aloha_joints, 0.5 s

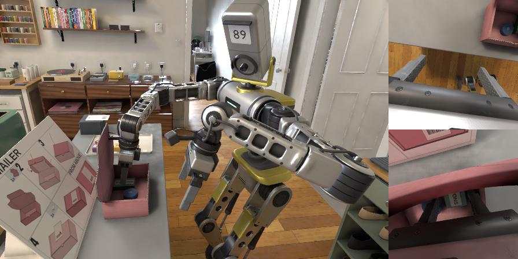R joints 88 6 -94 69 80 -82 75, 534 7 50, 18 -3 -98, -20 -98 0, 56. L joints 87 79 -67 121 91 -90 27, 406 318 188, 33 -9 -94, -26 -96 0, 110. Torso joints 397. Base. Camera 569 800 574, -33 -86 -40, -94 34 4
[1.518, 1.377, -1.168, 2.113, 1.584, -1.568, 0.469, 1.00, 1.536, 0.103, -1.643, 1.197, 1.392, -1.438, 1.313, 0.51, 0.397, 0.000, 0.000, 0.000]

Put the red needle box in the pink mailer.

[1.510, 1.381, -1.173, 2.117, 1.578, -1.558, 0.469, 1.00, 1.629, 0.372, -1.575, 1.513, 1.438, -1.500, 1.206, 0.45, 0.401, 0.000, 0.000, 0.000]
